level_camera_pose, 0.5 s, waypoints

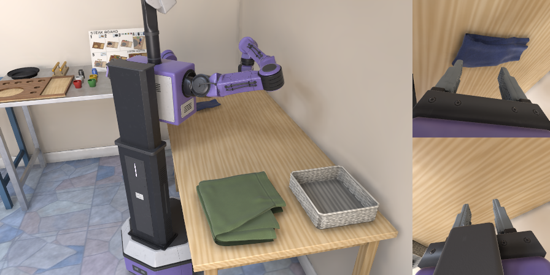R 194 613 1613, 0 100 0, 24 0 97, 45. L -139 704 1817, 39 92 -2, 87 -36 34, 70. Base. Camera 815, -1 49 87, 100 2 0
R549653653500600500524500597045 L465676704539592498587464534070 B500500500

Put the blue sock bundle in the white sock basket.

L487677706501600501591499540070
